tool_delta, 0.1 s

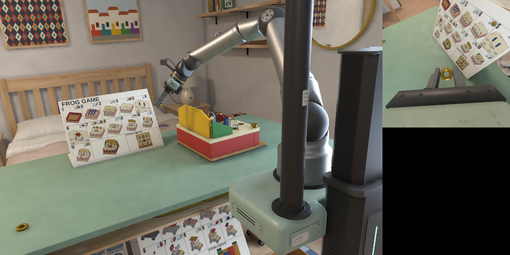R -158 257 1240, -69 72 1, 1 0 100, 31. Base. Camera 502, -2 29 96, 100 7 0

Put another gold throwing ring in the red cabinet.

R458525460504500497488
